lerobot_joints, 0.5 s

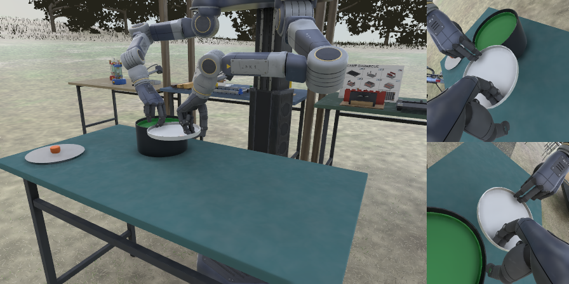R joints 55 81 -110 100 102 -55 -59, 393 -158 150, 2 -15 -99, -10 98 -15, 37, tips 15 21 125, 23 74 125, 7 73 125, -10 40 66, -21 39 60. L joints 46 63 -99 107 72 -64 -24, 370 62 150, -1 16 -99, -10 98 16, 37, tips 15 -22 124, 24 -74 125, 6 -74 126, -10 -40 66, -21 -39 60. Torso joints 679. Base. Camera 961 758 426, -65 -69 -32, -72 69 0
{"right_j1.pos": 54.7, "right_j2.pos": 81.1, "right_j3.pos": -109.8, "right_j4.pos": 99.5, "right_j5.pos": 102.4, "right_j6.pos": -54.9, "right_j7.pos": -59.0, "right_grip.pos": 39, "right_thumb_x.pos": 14.6, "right_thumb_y.pos": 21.3, "right_thumb_z.pos": 124.7, "right_index_x.pos": 23.4, "right_index_y.pos": 73.7, "right_index_z.pos": 125.3, "right_middle_x.pos": 6.6, "right_middle_y.pos": 73.5, "right_middle_z.pos": 125.4, "right_ring_x.pos": -9.9, "right_ring_y.pos": 40.2, "right_ring_z.pos": 66.0, "right_little_x.pos": -21.5, "right_little_y.pos": 39.0, "right_little_z.pos": 59.6, "left_j1.pos": 46.3, "left_j2.pos": 62.8, "left_j3.pos": -99.2, "left_j4.pos": 106.6, "left_j5.pos": 72.2, "left_j6.pos": -63.7, "left_j7.pos": -24.4, "left_grip.pos": 39, "left_thumb_x.pos": 14.9, "left_thumb_y.pos": -21.6, "left_thumb_z.pos": 124.5, "left_index_x.pos": 23.8, "left_index_y.pos": -74.0, "left_index_z.pos": 125.5, "left_middle_x.pos": 6.4, "left_middle_y.pos": -74.0, "left_middle_z.pos": 125.6, "left_ring_x.pos": -9.7, "left_ring_y.pos": -40.1, "left_ring_z.pos": 66.2, "left_little_x.pos": -21.5, "left_little_y.pos": -38.7, "left_little_z.pos": 59.7, "t1.pos": 679.5, "forward.pos": 0.0, "left.pos": 0.0, "turn_left.pos": 0.0}

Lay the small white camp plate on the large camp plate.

{"right_j1.pos": 76.0, "right_j2.pos": 83.9, "right_j3.pos": -111.3, "right_j4.pos": 101.4, "right_j5.pos": 107.8, "right_j6.pos": -63.3, "right_j7.pos": -80.7, "right_grip.pos": 23, "right_thumb_x.pos": 14.7, "right_thumb_y.pos": 21.9, "right_thumb_z.pos": 124.7, "right_index_x.pos": 22.4, "right_index_y.pos": 57.9, "right_index_z.pos": 122.1, "right_middle_x.pos": 5.5, "right_middle_y.pos": 60.3, "right_middle_z.pos": 121.3, "right_ring_x.pos": -9.8, "right_ring_y.pos": 40.3, "right_ring_z.pos": 66.6, "right_little_x.pos": -21.1, "right_little_y.pos": 39.2, "right_little_z.pos": 60.2, "left_j1.pos": 23.7, "left_j2.pos": 59.6, "left_j3.pos": -96.0, "left_j4.pos": 107.4, "left_j5.pos": 57.9, "left_j6.pos": -66.5, "left_j7.pos": 2.2, "left_grip.pos": 22, "left_thumb_x.pos": 14.9, "left_thumb_y.pos": -21.7, "left_thumb_z.pos": 124.5, "left_index_x.pos": 22.5, "left_index_y.pos": -57.7, "left_index_z.pos": 122.4, "left_middle_x.pos": 5.9, "left_middle_y.pos": -58.6, "left_middle_z.pos": 120.4, "left_ring_x.pos": -9.7, "left_ring_y.pos": -40.1, "left_ring_z.pos": 66.7, "left_little_x.pos": -21.1, "left_little_y.pos": -38.5, "left_little_z.pos": 59.1, "t1.pos": 679.4, "forward.pos": -0.1, "left.pos": 0.0, "turn_left.pos": 0.0}
